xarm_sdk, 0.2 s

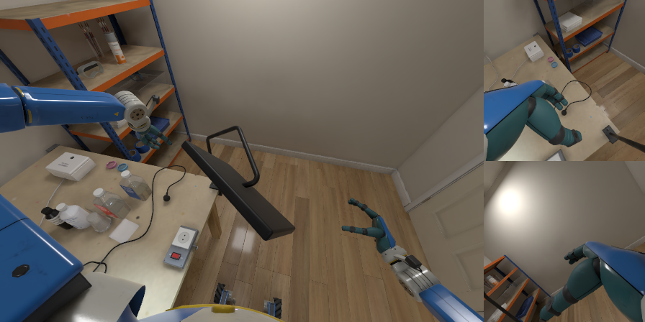R 476 -290 320, 37 93 -9, 93 -37 1, 96, tips 15 -12 123, 21 106 124, 4 106 125. L 591 447 409, 24 -43 -87, -10 -90 42, 58, tips 15 -11 125, 21 -84 126, 4 -83 125. Base. Camera 130 17 897, 66 14 -74, 21 -98 0
right.set_servo_cartesian([476.2, -290.5, 320.0, 175.3, -84.8, 73.1])
right.set_gripper_position(850)
right.move_thumb(15.0, -12.0, 123.1)
right.move_index(21.2, 105.6, 124.3)
right.move_middle(4.0, 106.3, 125.3)
left.set_servo_cartesian([590.6, 446.8, 408.6, 154.1, -15.0, 0.8])
left.set_gripper_position(511)
left.move_thumb(15.2, -10.7, 124.6)
left.move_index(21.1, -83.5, 125.6)
left.move_middle(4.2, -83.3, 125.5)
base.move(0.0, 0.0, 0.0)

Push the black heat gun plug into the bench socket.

right.set_servo_cartesian([476.3, -290.6, 292.7, 175.7, -84.8, 72.7])
left.set_servo_cartesian([590.9, 446.7, 381.1, 154.1, -15.0, 0.8])
left.set_gripper_position(508)
left.move_thumb(15.4, -10.5, 124.6)
left.move_index(21.0, -83.0, 124.7)
left.move_middle(4.2, -83.1, 125.4)
base.move(0.0, -0.1, 0.0)
